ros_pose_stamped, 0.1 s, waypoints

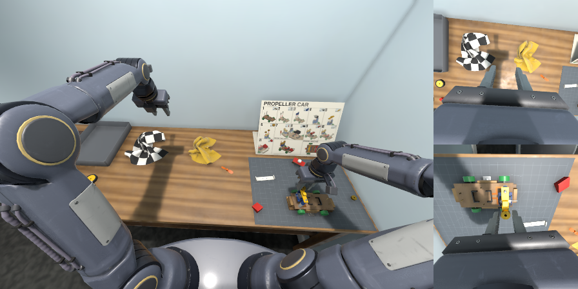R 376 -341 121, 0 0 -100, -9 100 0, 28. L 569 253 331, 41 0 -91, 0 -100 0, 43. Base. Camera 51 3 728, 67 3 -75, 5 -100 0
right_pose: {position: {x: 0.3762, y: -0.3407, z: 0.1208}, orientation: {x: 0.045, y: -0.999, z: 0.000, w: 0.001}}
right_gripper: {position: 0.0279}
left_pose: {position: {x: 0.5686, y: 0.2534, z: 0.3311}, orientation: {x: 0.978, y: 0.001, z: 0.208, w: 0.000}}
left_gripper: {position: 0.0434}
base: {forward: 0.0000, left: 0.0000, turn_left: 0.000}

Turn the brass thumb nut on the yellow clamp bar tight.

right_pose: {position: {x: 0.3767, y: -0.3413, z: 0.1206}, orientation: {x: -0.294, y: -0.956, z: -0.001, w: -0.001}}
right_gripper: {position: 0.0159}
left_pose: {position: {x: 0.5688, y: 0.2539, z: 0.3309}, orientation: {x: 0.978, y: 0.001, z: 0.208, w: 0.000}}
base: {forward: 0.0001, left: 0.0000, turn_left: 0.000}
